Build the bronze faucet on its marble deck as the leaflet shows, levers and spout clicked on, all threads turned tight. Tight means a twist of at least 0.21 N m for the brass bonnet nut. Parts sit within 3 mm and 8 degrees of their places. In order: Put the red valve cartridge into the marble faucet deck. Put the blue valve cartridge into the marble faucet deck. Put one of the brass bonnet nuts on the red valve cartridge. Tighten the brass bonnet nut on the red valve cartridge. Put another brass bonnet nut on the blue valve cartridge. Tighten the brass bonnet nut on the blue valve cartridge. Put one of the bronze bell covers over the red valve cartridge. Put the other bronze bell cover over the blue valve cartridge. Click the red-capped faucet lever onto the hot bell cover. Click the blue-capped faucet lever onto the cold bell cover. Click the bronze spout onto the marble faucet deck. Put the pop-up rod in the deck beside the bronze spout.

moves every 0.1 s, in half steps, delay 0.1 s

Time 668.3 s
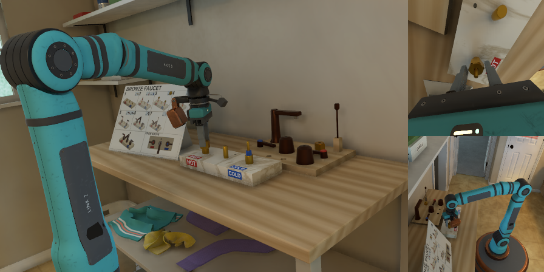C513 R496577543500600501492501400039

R500498498500438500500
hold
hold
R500498498500500500500
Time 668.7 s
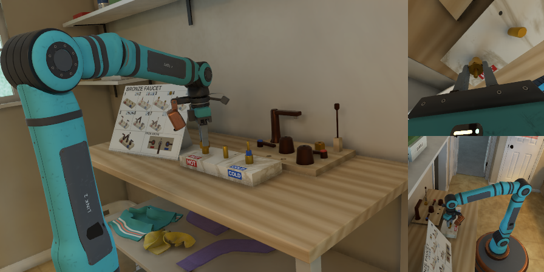C513 R496577543500600500519500402029

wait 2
R498498500500524500500
R498498500500552500500
R498498498500590500500
R500498498500616500500
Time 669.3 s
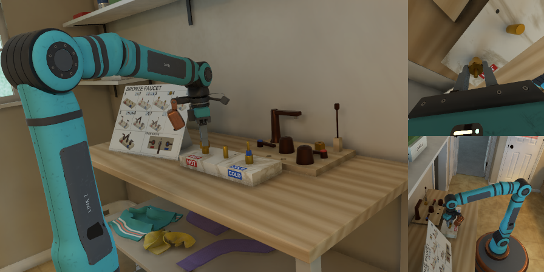C513 R496577543500600500502500400029

R500498498500632500500
R500498498500638500500
R499498498500638500500
R499498498500638500500
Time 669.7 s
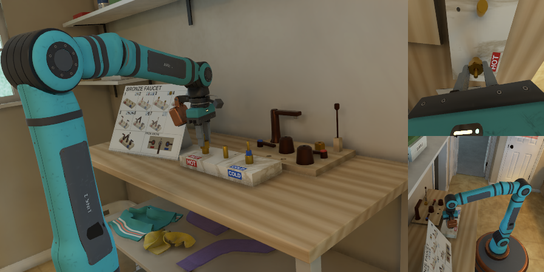C513 R496577543500600500431500428029

R498498499500638500500
R498498499500638500500
R500498500500638500500
R500498498500638500500
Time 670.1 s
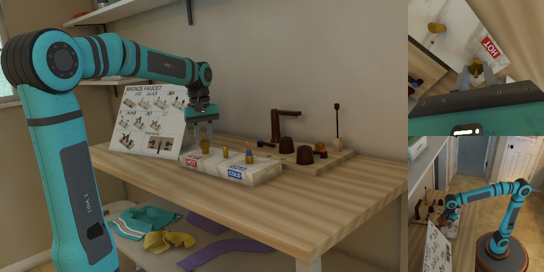C513 R496577543500600500400500492029

R500498498500640500500
R499498498500640500500
R499498498500638500500
R499498499500638500500
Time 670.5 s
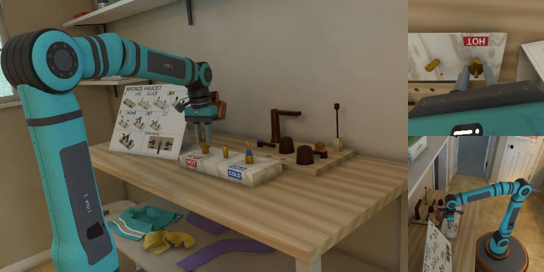C513 R496577543500600500435500576029

R498498499500638500500
R498498499500638500500
R500498498500638500500
R500498498500638500500
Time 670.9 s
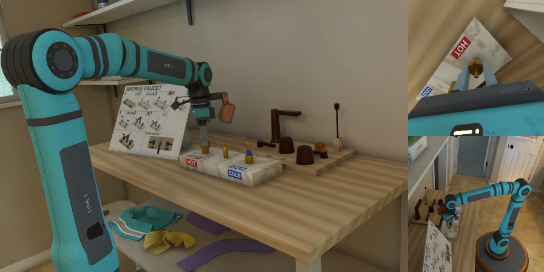C513 R496577543500600500511500599029

R500498498500638500500
R499498498500638500500
R499498498500638500500
R499498499500638500500
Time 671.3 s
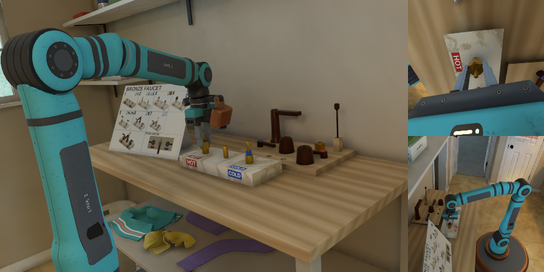C513 R496577543500600500581500559029

R498498499500636500500
R500498500500620500500
R500498498500596500500
R500498498502558500500
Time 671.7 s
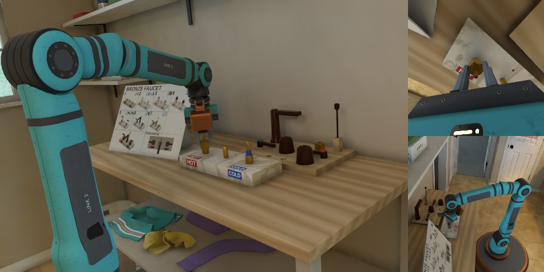C513 R496577543500600500599500485029

R500498498502528500500
hold
hold
hold
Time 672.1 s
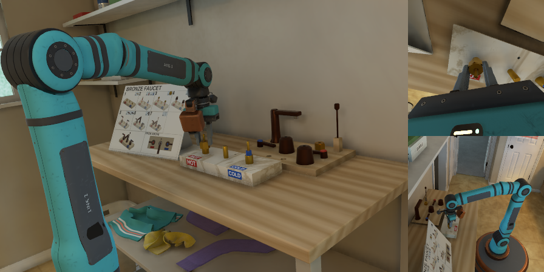C513 R496577543500600500594500467029

R499498498500500500510
hold
hold
hold
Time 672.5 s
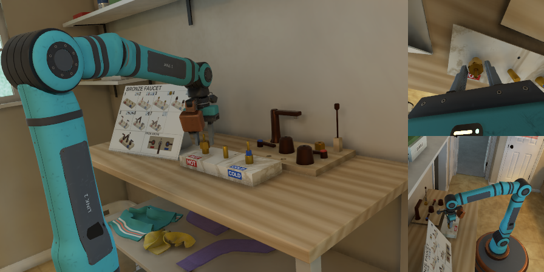C513 R496578543500600500594500467039

R499498498502488499500
R499498498500466500500
R499498498500434500500
R499498498500400500500
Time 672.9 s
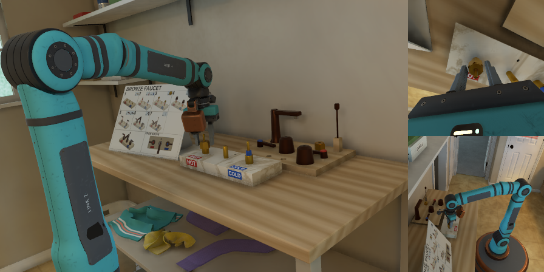C513 R496578543500600500597500478039

R498498498500378500500
R498496498500366500500
R498496500500362498500
R500498500501362498500
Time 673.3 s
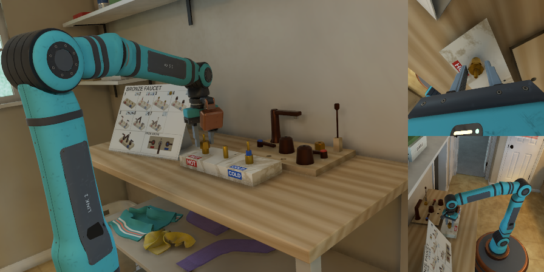C513 R496577543500600500583500556039

R499498497501362498500
R500498497500362500500
R499498498500362500500
R499498498500362500500
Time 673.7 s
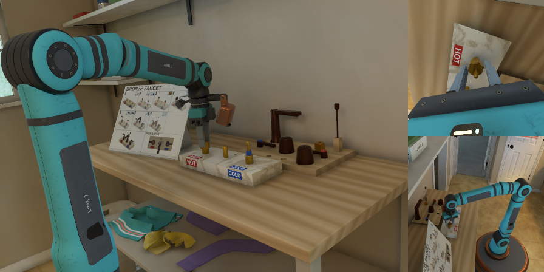C513 R496577543500600500525500597039

R498498498500362500500
R498498498500362500500
R499498498500362500500
R499498497500362500500
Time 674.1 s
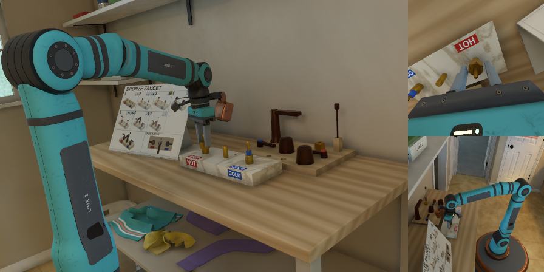C513 R496578543500600500445500584039

R500496497500362500500
R500496497500362500500
R499498498500362500500
R499498498500362500500
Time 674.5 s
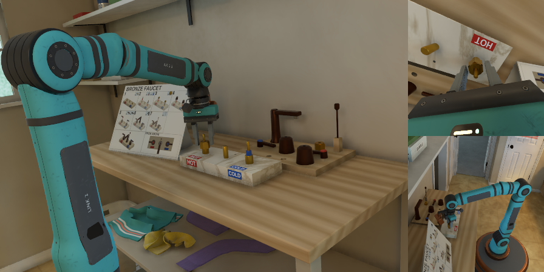C513 R496577543500600500401501516039

R500498498500362500500
R500496498500362500500
R501498498500362500500
R498498499499362502500
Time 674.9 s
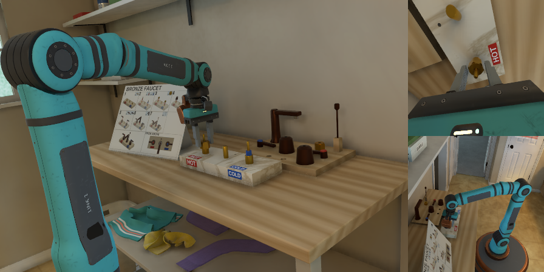C513 R496577543501600500422501438039

R499498499499362501500
R499498498500370500500
R499498498500390500500
R500498498500418500479
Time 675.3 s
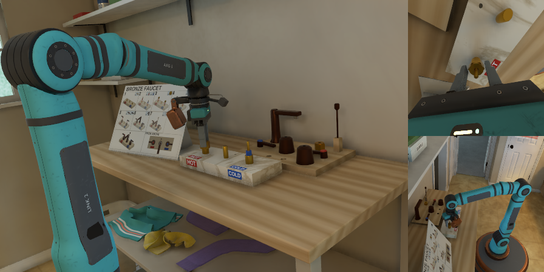C513 R496578543501600500499500400039

R500498498500454500500
hold
hold
hold
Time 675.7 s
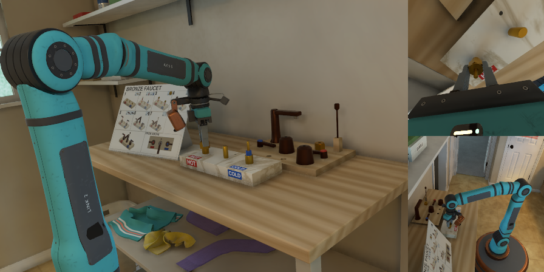C513 R496578543500600500519500402029

hold
R500498498500524500500
R500498498500552500500
R500498498500588500500
R500498498500614500500
R500498498500630500500
